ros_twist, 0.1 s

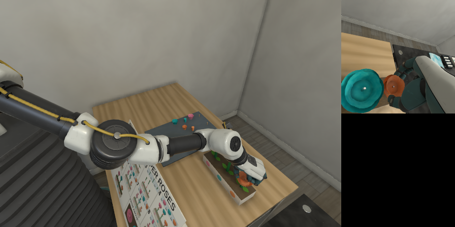R 256 -817 126, 0 0 -100, 19 -98 0, 40, tips 15 19 124, 23 75 125, 6 75 125, -10 41 65, -21 39 58. Base. Camera -125 -694 697, 71 30 -63, 35 -93 -5

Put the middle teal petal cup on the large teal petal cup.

twist: {linear: {x: 0.000, y: 0.000, z: 0.000}, angular: {x: 0.00, y: 0.00, z: 0.00}}
gripper: {position: 0.043}
thumb: {thumb_x: 0.000, thumb_y: -0.010, thumb_z: 0.000}
index: {index_x: 0.002, index_y: 0.023, index_z: 0.002}
middle: {middle_x: -0.007, middle_y: 0.026, middle_z: 0.000}
ring: {ring_x: 0.000, ring_y: 0.000, ring_z: 0.000}
little: {little_x: 0.000, little_y: 0.000, little_z: 0.000}
cmd_vel: {linear: {x: 0.000, y: 0.000}, angular: {z: 0.00}}
